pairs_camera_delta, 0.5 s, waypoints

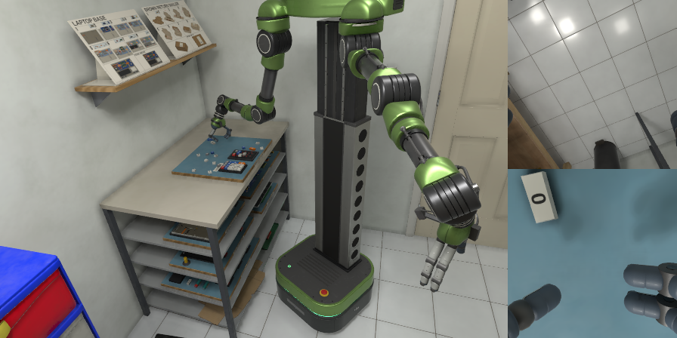R -197 -179 2073, 15 85 51, 85 -37 37, 45, tips 0 -32 130, 12 30 130, -12 31 131. L 439 219 769, 10 86 50, 77 -38 51, 126, tips 0 75 145, 12 -74 147, -12 -74 147. Base. Camera 906, -10 -86 -49

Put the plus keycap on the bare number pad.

R: position x=-84 y=-29 z=+90 rotation rx=+1.3 ry=+16.6 rz=+13.0 grip=+1 thumb thumb_x=+0 thumb_y=+0 thumb_z=+0 index index_x=+0 index_y=+0 index_z=+0 middle middle_x=+0 middle_y=+0 middle_z=+0 | L: position x=-1 y=-1 z=+0 | base forward=+0 left=+0 turn_left=+0.0
